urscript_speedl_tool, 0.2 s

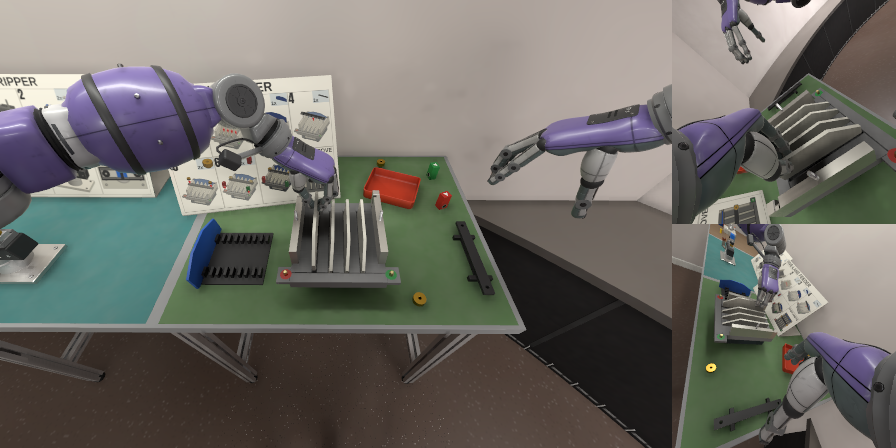R 303 267 288, 0 100 0, -76 0 65, 96, tips 15 -12 123, 21 106 124, 4 106 125, -13 107 122. L -40 364 361, 0 100 5, -100 0 2, 1, tips 15 -39 124, 22 -55 125, 6 -55 125, -10 -43 56. Base. Head 0 50. Camera 503, 0 76 64, 100 0 0

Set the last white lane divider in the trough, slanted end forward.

speedl(in_tool([0.000, 0.000, 0.000, 0.00, 0.00, 0.00]), a=5) # right
rq_move(0) # right
set_thumb([0.000, 0.000, 0.000]) # right
set_index([0.000, 0.000, 0.000]) # right
set_middle([0.000, 0.000, 0.000]) # right
set_ring([0.000, 0.000, 0.000]) # right
speedl(in_tool([0.003, 0.001, 0.031, 0.00, 0.00, 0.00]), a=5) # left
rq_move(254) # left
set_thumb([0.000, 0.000, 0.000]) # left
set_index([0.000, 0.000, 0.000]) # left
set_middle([0.000, 0.000, 0.000]) # left
set_ring([0.000, 0.000, 0.000]) # left
set_base([0.000, 0.000, 0.00])
set_head([0.00, 0.00])
